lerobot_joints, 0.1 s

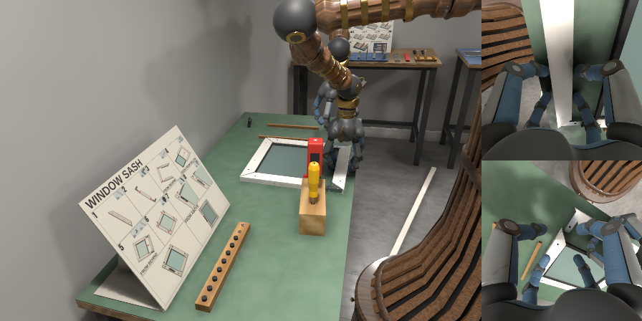R joints 53 93 -128 136 63 -62 20, 424 -221 108, 0 0 -100, 36 93 0, 84, tips 0 -52 179, 51 0 179, 0 51 179, -51 0 179. L joints 3 87 -131 117 65 -56 -21, 387 -64 18, 0 0 -100, 80 60 0, 72, tips 0 47 178, 46 -2 178, 2 -44 178, -47 2 178. Torso joints 463. Base. Camera 442 1147 653, 23 -86 -46, -97 -23 -6
{"right_j1.pos": 52.8, "right_j2.pos": 93.0, "right_j3.pos": -127.5, "right_j4.pos": 136.2, "right_j5.pos": 63.0, "right_j6.pos": -62.5, "right_j7.pos": 20.4, "right_grip.pos": 43, "right_thumb_x.pos": 0.0, "right_thumb_y.pos": -51.8, "right_thumb_z.pos": 178.5, "right_index_x.pos": 51.3, "right_index_y.pos": 0.0, "right_index_z.pos": 178.8, "right_middle_x.pos": 0.2, "right_middle_y.pos": 51.4, "right_middle_z.pos": 178.6, "right_ring_x.pos": -51.4, "right_ring_y.pos": -0.1, "right_ring_z.pos": 178.5, "left_j1.pos": 3.5, "left_j2.pos": 87.1, "left_j3.pos": -131.5, "left_j4.pos": 116.7, "left_j5.pos": 65.1, "left_j6.pos": -55.6, "left_j7.pos": -21.0, "left_grip.pos": 37, "left_thumb_x.pos": 0.0, "left_thumb_y.pos": 47.1, "left_thumb_z.pos": 178.5, "left_index_x.pos": 46.0, "left_index_y.pos": -1.5, "left_index_z.pos": 178.2, "left_middle_x.pos": 1.8, "left_middle_y.pos": -44.4, "left_middle_z.pos": 177.9, "left_ring_x.pos": -47.2, "left_ring_y.pos": 2.0, "left_ring_z.pos": 178.0, "t1.pos": 463.1, "forward.pos": 0.0, "left.pos": 0.0, "turn_left.pos": 0.0}

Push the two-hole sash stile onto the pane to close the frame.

{"right_j1.pos": 52.8, "right_j2.pos": 93.0, "right_j3.pos": -127.5, "right_j4.pos": 136.2, "right_j5.pos": 63.0, "right_j6.pos": -62.5, "right_j7.pos": 20.3, "right_grip.pos": 43, "right_thumb_x.pos": 0.0, "right_thumb_y.pos": -51.7, "right_thumb_z.pos": 178.6, "right_index_x.pos": 51.8, "right_index_y.pos": 0.0, "right_index_z.pos": 178.6, "right_middle_x.pos": 0.2, "right_middle_y.pos": 51.8, "right_middle_z.pos": 178.7, "right_ring_x.pos": -51.4, "right_ring_y.pos": -0.1, "right_ring_z.pos": 178.3, "left_j1.pos": 3.5, "left_j2.pos": 87.0, "left_j3.pos": -131.5, "left_j4.pos": 116.7, "left_j5.pos": 65.1, "left_j6.pos": -55.5, "left_j7.pos": -21.0, "left_grip.pos": 46, "left_thumb_x.pos": 0.0, "left_thumb_y.pos": 59.1, "left_thumb_z.pos": 178.5, "left_index_x.pos": 56.0, "left_index_y.pos": 0.5, "left_index_z.pos": 179.2, "left_middle_x.pos": -0.2, "left_middle_y.pos": -51.4, "left_middle_z.pos": 178.9, "left_ring_x.pos": -52.1, "left_ring_y.pos": 0.0, "left_ring_z.pos": 179.0, "t1.pos": 463.0, "forward.pos": 0.0, "left.pos": 0.0, "turn_left.pos": 0.0}
